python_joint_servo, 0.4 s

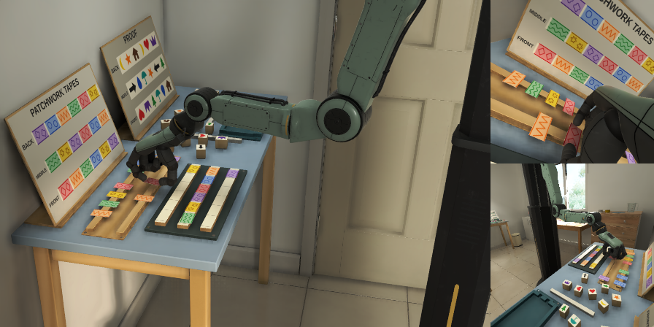R joints -2 8 82 3 -51 -3, 644 46 825, 3 2 -100, 100 7 3, 21, tips 22 28 128, 23 83 131, 8 52 84, -13 50 75. Torso joints 772. Base. Camera -183 1212 1565, 40 -81 -43, -89 -45 3
arm.servo_j([-0.032, 0.144, 1.426, 0.048, -0.898, -0.048])
arm.gripper.move(0.021)
arm.move_thumb(0.022, 0.028, 0.128)
arm.move_index(0.023, 0.083, 0.131)
arm.move_middle(0.008, 0.052, 0.084)
arm.move_ring(-0.013, 0.050, 0.075)
torso.move(0.772)
base.move(0.000, 0.000, 0.000)

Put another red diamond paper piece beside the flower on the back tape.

arm.servo_j([-0.080, 0.071, 1.532, -0.277, -0.954, 0.568])
arm.gripper.move(0.020)
arm.move_index(0.023, 0.082, 0.130)
arm.move_ring(-0.013, 0.049, 0.075)
